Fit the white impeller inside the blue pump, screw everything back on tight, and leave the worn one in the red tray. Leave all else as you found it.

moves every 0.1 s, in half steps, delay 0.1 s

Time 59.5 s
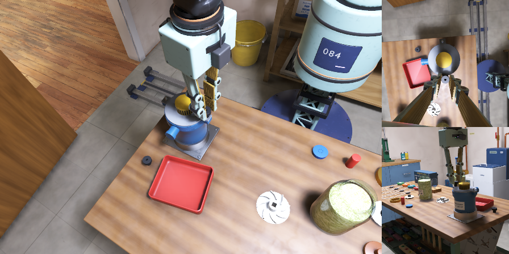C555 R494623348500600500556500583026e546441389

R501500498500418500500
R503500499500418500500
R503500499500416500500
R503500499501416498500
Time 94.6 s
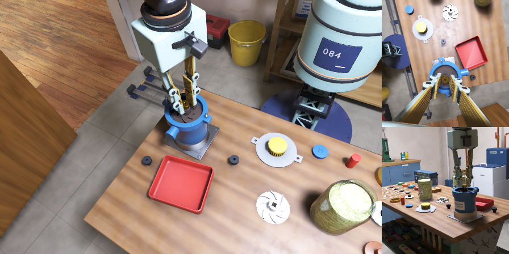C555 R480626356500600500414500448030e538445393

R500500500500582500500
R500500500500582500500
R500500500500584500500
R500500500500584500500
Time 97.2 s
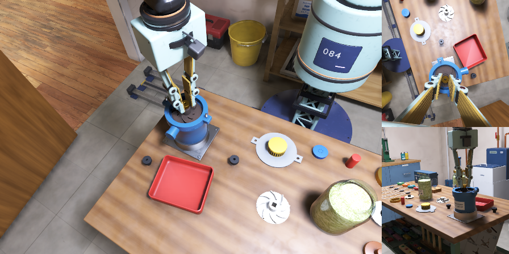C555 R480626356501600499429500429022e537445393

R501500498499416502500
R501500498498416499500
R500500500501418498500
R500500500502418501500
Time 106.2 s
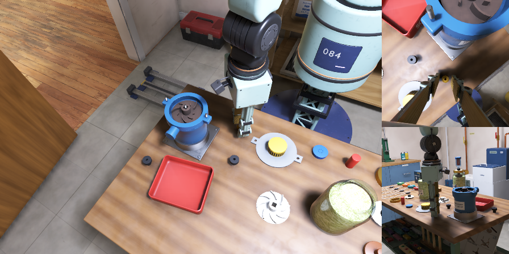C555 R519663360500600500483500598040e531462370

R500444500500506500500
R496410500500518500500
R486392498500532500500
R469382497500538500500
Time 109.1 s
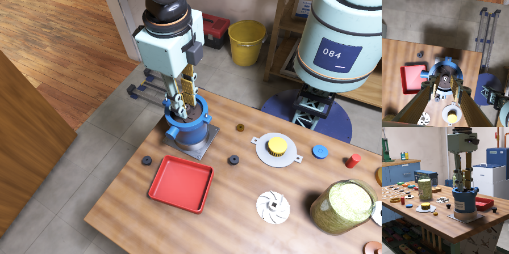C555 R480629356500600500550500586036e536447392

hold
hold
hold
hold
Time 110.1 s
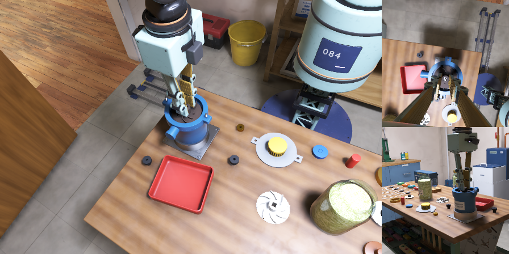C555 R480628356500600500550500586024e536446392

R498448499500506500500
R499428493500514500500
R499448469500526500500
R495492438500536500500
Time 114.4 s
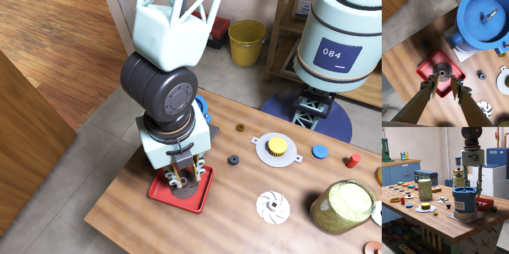C555 R484649313499600499591501541038e533468361

R613494467501460498500
R613500467501462498500
R614504470502462496500
R613506467502460496500
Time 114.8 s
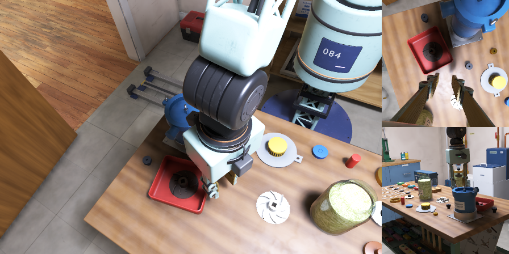C555 R508649306499600500575501566044e547463354

R611506467501462498500
R608506469499462497500
R590506475500466496500
R567510482500474496500
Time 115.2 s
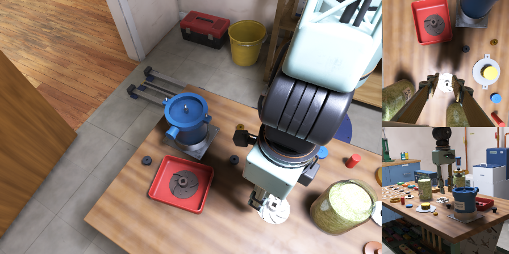C555 R530650299498600500554501584044e560461347

R537514490500484496500
R512518497
hold
R500504500
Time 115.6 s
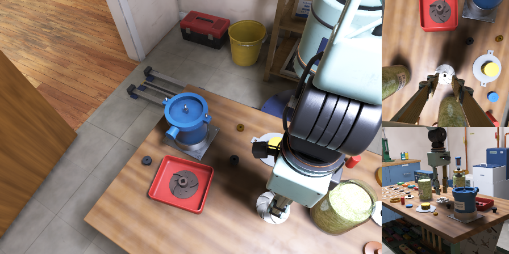C555 R535653298499600500548500588044e562463344

hold
hold
hold
R498514499500500500494
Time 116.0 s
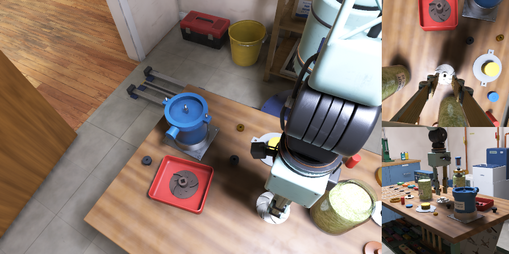C555 R535653298500600500548500588044e561463344

R496530498
R496534498
R498526499500502500500
R498518499
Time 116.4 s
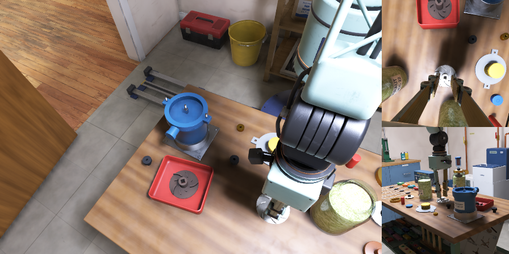C555 R534659298500600500549500587038e559467341

R498512499
R499506502
hold
hold
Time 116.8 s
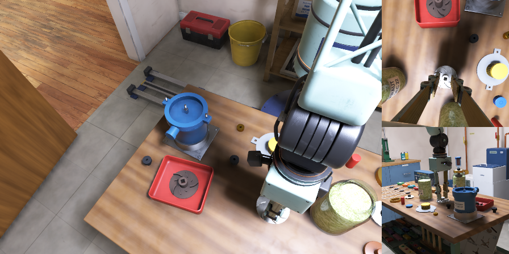C555 R534661298500600500549500587038e558469340

R500500500500500500462
hold
hold
hold
hold
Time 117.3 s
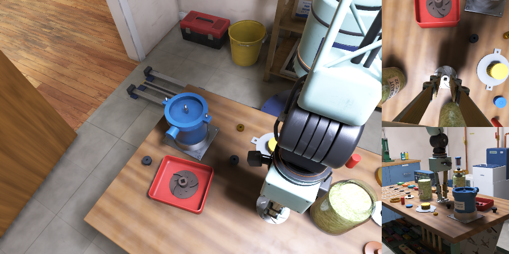C555 R534661298500600500549500587024e558469340

hold
hold
hold
R498472504
R491444509
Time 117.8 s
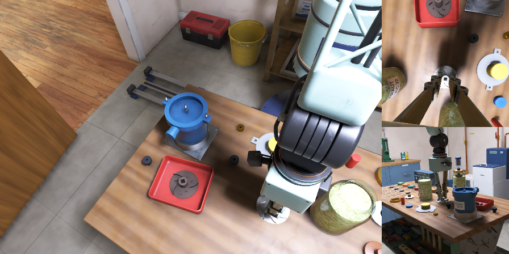C555 R534659298500600500549500587024e559467341

R474416528
R455408546
R440408565
R430416574
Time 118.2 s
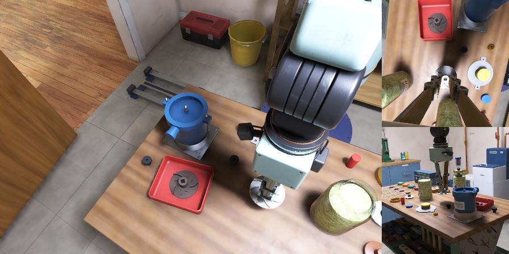C555 R526640307500600499549501587024e559454357

R423430579
R422436586
R420442587
R417448588
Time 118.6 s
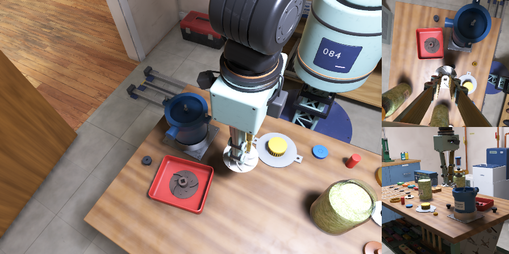C555 R509626324501600498549501587024e554444375

R416450590
R413454591
R415460591
R416470590
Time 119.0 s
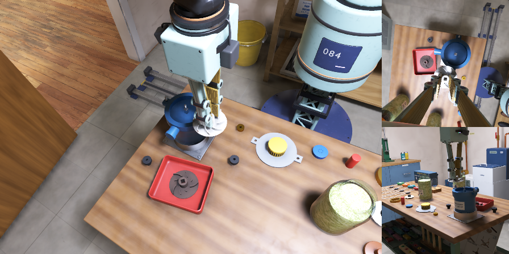C555 R492616343501600498549501587024e549439390

R429490576
R447510555
R472524529
R490524509
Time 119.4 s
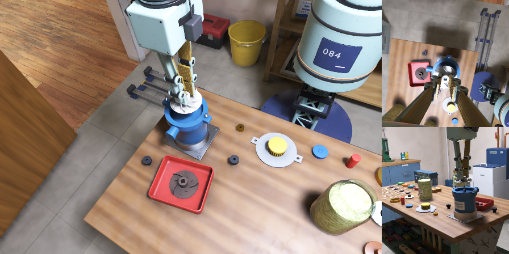C555 R480616356502600499549500587024e542441397

R500516500
hold
hold
hold
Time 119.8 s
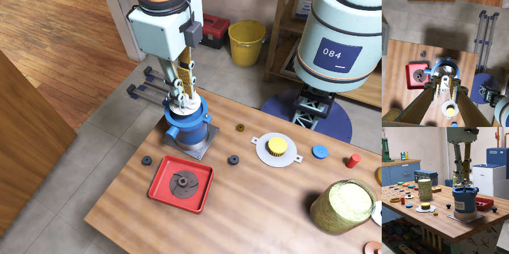C555 R481618356500600500549500587024e542441396

hold
R498504499
R498508499500498500500
R498510499
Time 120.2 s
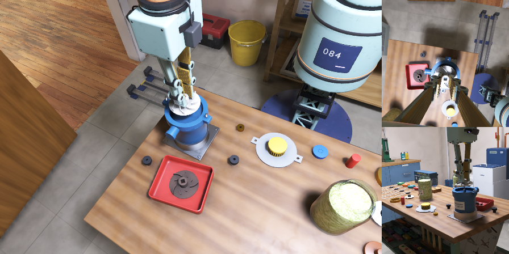C555 R480619356500600500548500588024e541442395

R500510500
R500510500
R500512500
R500510500
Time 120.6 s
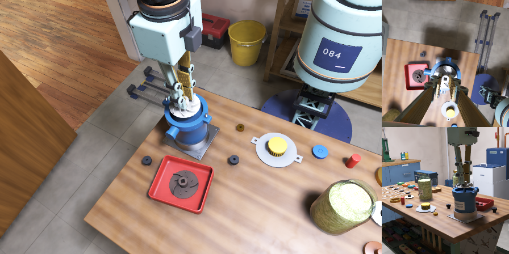C555 R480622356500600500548500588024e540443394

R500510500
R500510500
R500510500
R500510500
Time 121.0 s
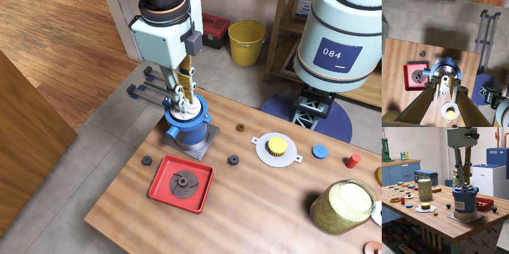C555 R480624356500600500548500588024e538444394

R500510500
R500512500
R500512500
R500510500
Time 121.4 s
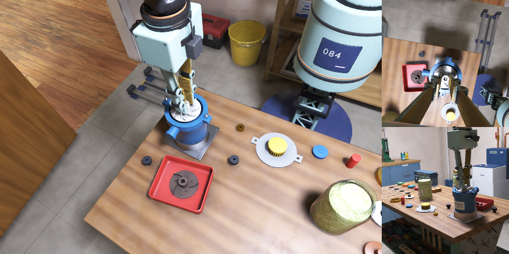C555 R480626356500600500548500588024e537445393

R500510500
R500512500
R500516500
R500516500
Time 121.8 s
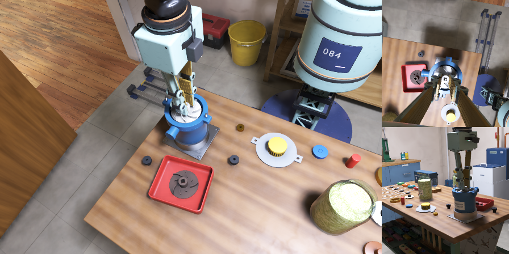C555 R480628356500600500548500588024e536446392

R500518500
R500520500
R500520500
R500518500
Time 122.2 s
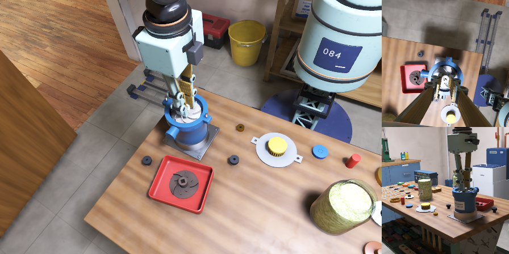C555 R480629356500600500548500588024e535447391

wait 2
R500508500
R500502500500500500514
R500500500
hold
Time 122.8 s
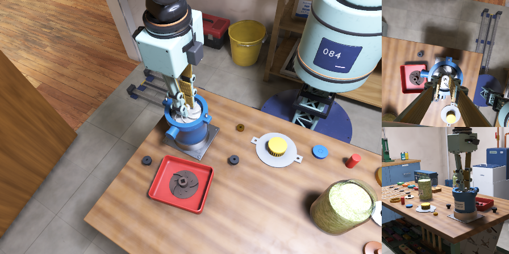C555 R480629356500600500548500588026e535447392

hold
hold
hold
R500478500
R504456500500498500500
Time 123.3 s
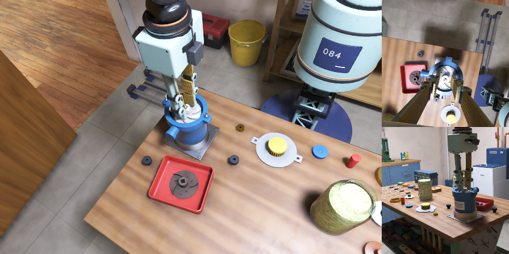C555 R480629356500600500548500588038e536446392

R516452503500492500500
R533468504500484500500
R563490506500476500500
R594504509501474498506
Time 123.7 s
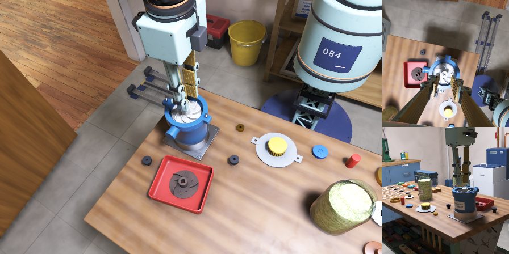C555 R485621356499600500541500591038e544440395

R610520510501472498500
R609532511501472498500
R598556511501472498500
R582578508499472497500
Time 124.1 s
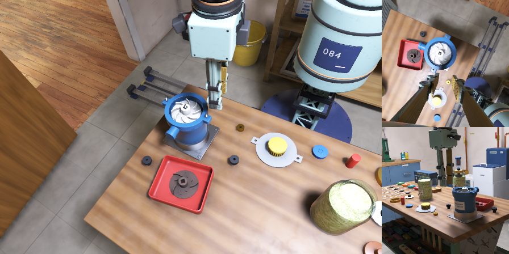C555 R507626358498600500521500598044e552438391

R558598506500472496500
R537604506502474496500
R518592504502478496500
R508570501499482497500
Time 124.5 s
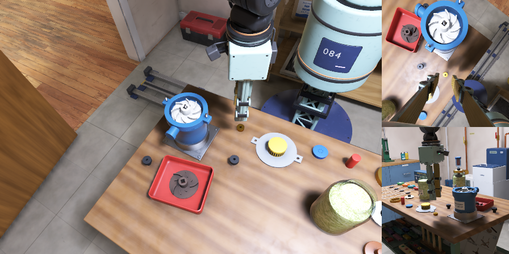C555 R519647360499600501501499600044e541450378

R502544501498488499500
R500528500
hold
R500502500
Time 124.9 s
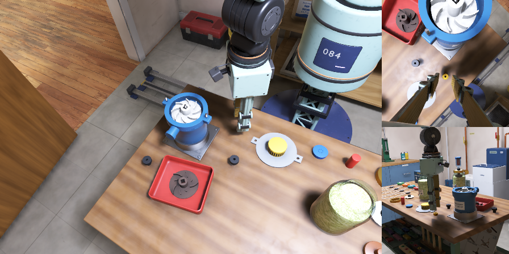C555 R519655360500600500494500600044e536455375

hold
hold
hold
R500516500500500500496
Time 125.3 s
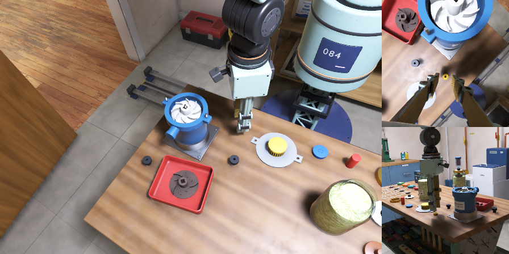C555 R519655360500600500494500600044e536455375

R501530498
R501534498
R502526501
R500520500
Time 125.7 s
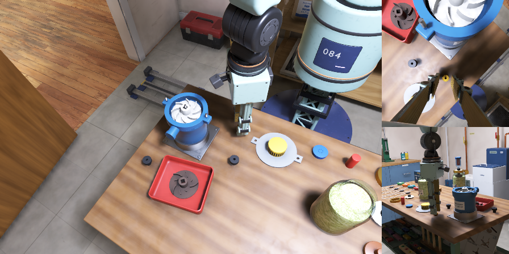C555 R519662360500600500494500600040e533460371

R500514500
R500506500
hold
hold
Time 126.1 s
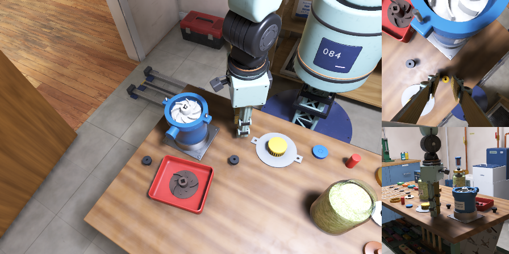C555 R519663359500600500494500600040e531462370

R500500500500500500460
hold
hold
hold
hold
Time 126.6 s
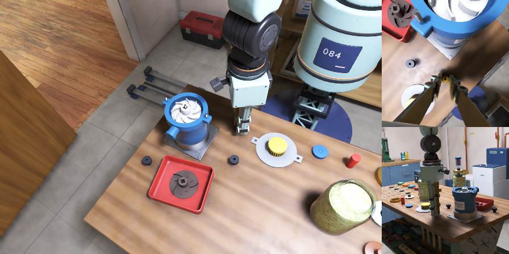C555 R519664359500600500494500600023e531462370

hold
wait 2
R500474500500496500500
R498446499500490500500
R493412501500488500500
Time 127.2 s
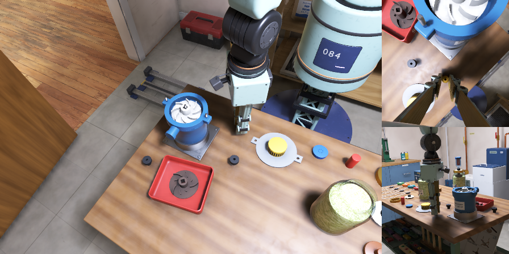C555 R519658359500600500491500600023e535457373

R483394499500486500500
R469384497501486498500
R450388495501486498500
R424406493501486498500
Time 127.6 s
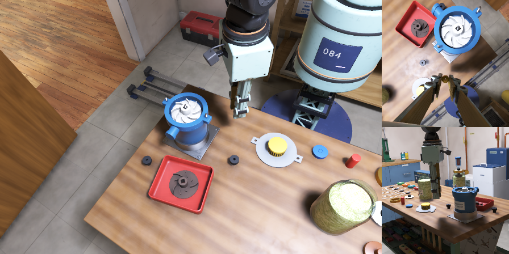C555 R513635359500600499480500598023e548441388

R406422491501486498500
R389444488502486501500
R385462488501486503500
R399476490501488503500
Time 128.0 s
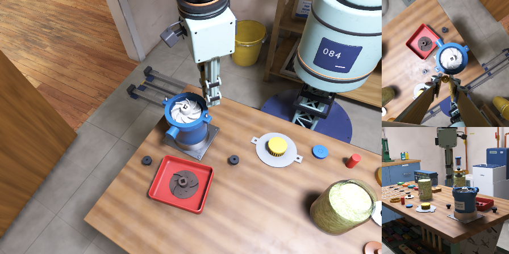C555 R492621357502600500470501595023e545440395

R419486495500490504500
R453500497
R481514498
R496514500500498504500
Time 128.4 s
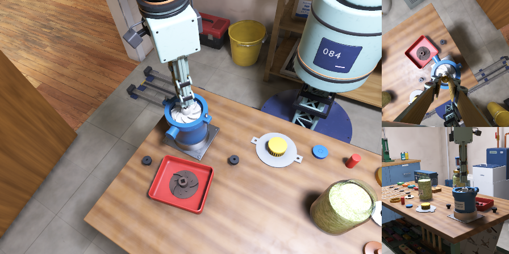C555 R480621356501600500466500594023e540443395

R500504500499498502500
R500498500
hold
hold
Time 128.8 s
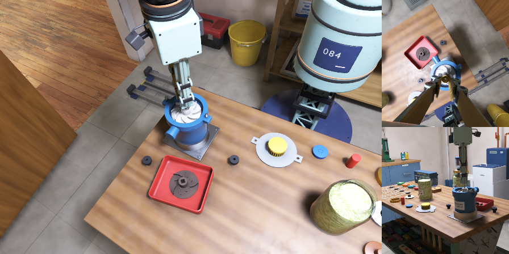C555 R480621356500600500465500594023e540443395

hold
R500502500
R500504500
R500508500
R500508500
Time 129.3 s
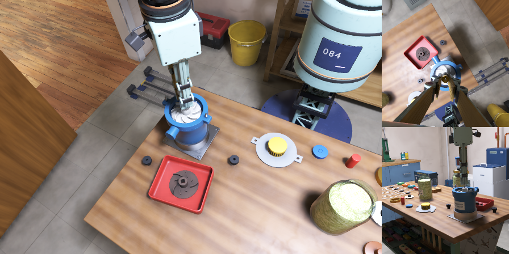C555 R480622356500600500465500594023e539443394

R500510500
R500510500
R500510500
R500510500
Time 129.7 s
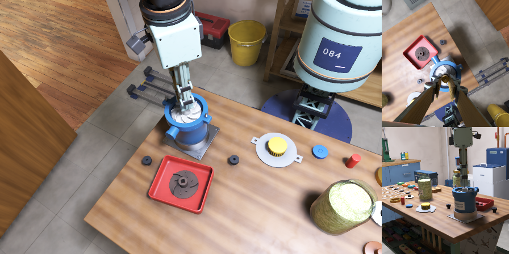C555 R480624356500600500465500594023e538444394

R500508500
R500506500
hold
hold
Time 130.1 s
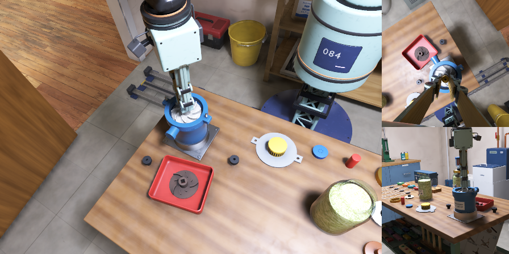C555 R480625356500600500465500594023e538445393

R500502500500534500500
R501504498500570500500
R501504498500584500500
R501504498500584500500
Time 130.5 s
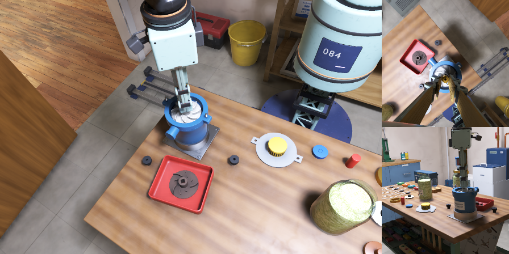C555 R480625356500600500497500600023e538445393

R501504498500582500500
R501504498500582500500
R501504498500584500500
R501504498500584500500
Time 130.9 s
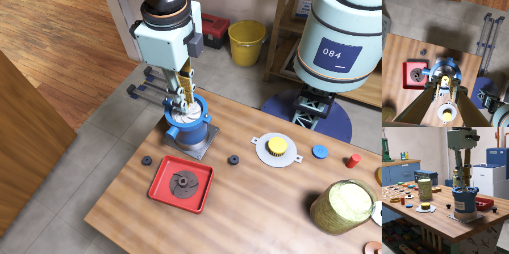C555 R480626356500600500555500584023e538445393

R501504498498584499500
R501504498498584499500
R501504498500584500500
R501504498500584500500
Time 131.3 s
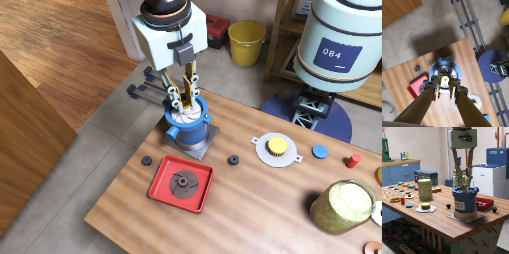C555 R480626356500600500593500536023e538445393

R501504498500584500500
R501504498498582499500
R501504498498584499500
R500504500498584499500
